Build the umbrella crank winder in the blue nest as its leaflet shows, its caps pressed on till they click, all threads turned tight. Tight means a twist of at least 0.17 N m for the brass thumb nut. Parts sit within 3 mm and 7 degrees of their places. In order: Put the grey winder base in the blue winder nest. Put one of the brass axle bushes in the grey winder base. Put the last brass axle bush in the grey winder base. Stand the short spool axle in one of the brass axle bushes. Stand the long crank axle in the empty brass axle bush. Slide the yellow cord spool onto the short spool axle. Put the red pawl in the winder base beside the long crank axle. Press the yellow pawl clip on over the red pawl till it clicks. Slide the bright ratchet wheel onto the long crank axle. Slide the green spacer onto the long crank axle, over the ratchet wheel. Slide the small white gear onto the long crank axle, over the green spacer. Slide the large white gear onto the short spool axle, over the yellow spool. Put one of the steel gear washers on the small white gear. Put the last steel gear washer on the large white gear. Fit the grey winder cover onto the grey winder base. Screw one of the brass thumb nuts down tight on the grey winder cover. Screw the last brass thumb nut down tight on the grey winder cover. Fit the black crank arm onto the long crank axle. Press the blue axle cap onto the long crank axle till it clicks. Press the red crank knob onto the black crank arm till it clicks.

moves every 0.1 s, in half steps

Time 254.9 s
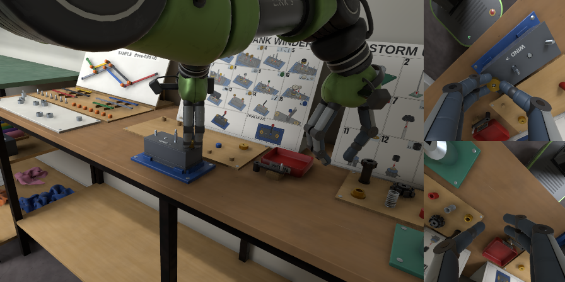C522 R554548365500600500401500485031t500475645i512523646m488523646e475491302 L490556396499600498494501600012t500516643i512487645m488487645e408489370

L497498499502630499500t500483493m500513495
L499498498501632497500t500482492i500513495m500515494
L499500498501630497500m500514494
L499500498501624497500t500484493i500512495
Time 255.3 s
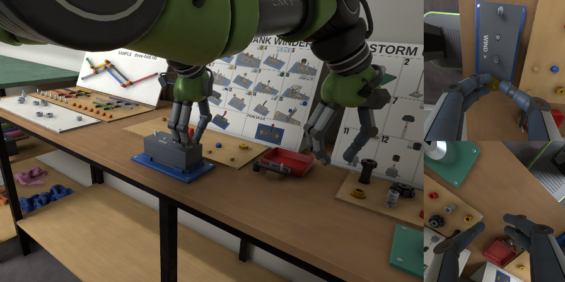C522 R554548365500600500401500485031t500475645i512523646m488523646e475491302 L491556395498600499566502575012t500516643i512487645m488487645e396491369

L499498498501614497500t500485494i500511496m500513495
L499498498500582496500
Lt500486494m500512495
Lt500486495i500511496
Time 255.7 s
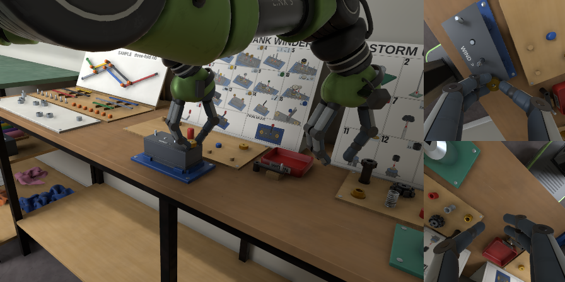C522 R554548365500600500401500485031t500475645i512523646m488523646e475491302 L491556395500600500592500539012t500516643i512487645m488487646e391491369

Lt500487495i500510496
hold
Lt500489496i500508497m500509496
Lt500496499i500503499m500504499
L497500499500498500500t500501500i500499500m500499500
Lt500502500i500498500m500498500
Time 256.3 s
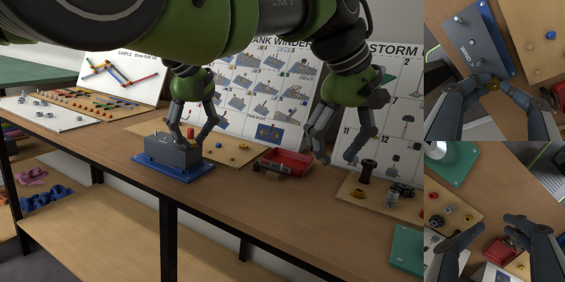C522 R554548365500600500401500485031t500475645i512523646m488523646e475491302 L491556395500600500592500539014t500517644i512486645m488486646e391491369

L497500499500492500500i500498500m500498500
L497500499500462500500
L497500499500426500500
L497498499500394500500
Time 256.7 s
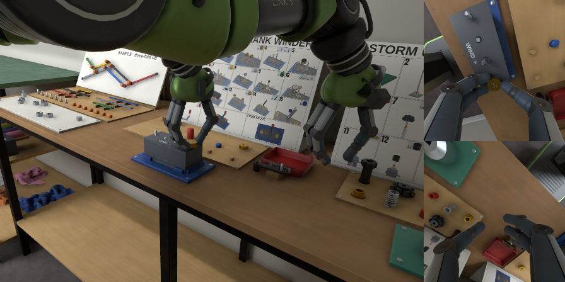C522 R554548365500600500401500485031t500475645i512523646m488523646e475491302 L490556395500600500583501556018t500520644i512484646m488484646e392491369

L498498501500374500500
L498498501502362499500
L498498501503356501500
L498498501503354501500t500498499
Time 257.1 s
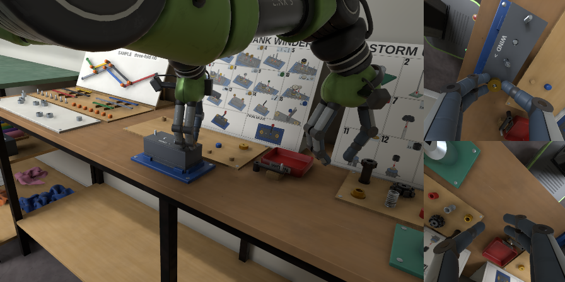C522 R554548365500600500401500485031t500475645i512523646m488523646e475491302 L490556395500600499518501598019t500520644i512484645m488484646e402490370

L497498499501354502500
L497496499501376502500
L497496499501422502500
hold
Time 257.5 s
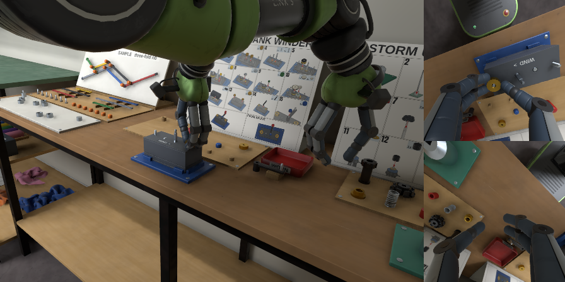C522 R554548365500600500401500485031t500475645i512523646m488523646e475491302 L490556396500600500447500585018t500519643i512484645m488484646e414487371

hold
hold
hold
Lt500500501i500501500m500503499
L500498500500502500500t500489497i500510497m500512496
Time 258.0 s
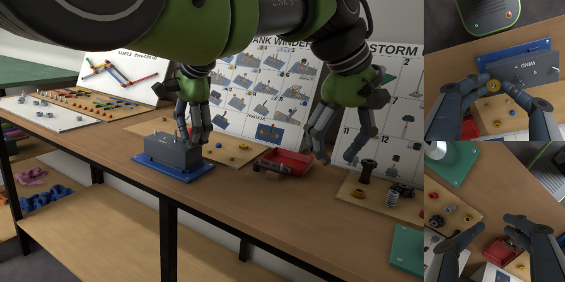C522 R554548365500600500401500485031t500475645i512523646m488523646e475491302 L490556396500600500443500582018t500519643i512484646m488484646e415487371

L500498500500504500500t500478491i500518493m500519492
L498498501500508500500t500475487i500520491m500521490
L498498501500522500500t500476488m500521491
L497498499500542500500t500479490i500516494m500520492
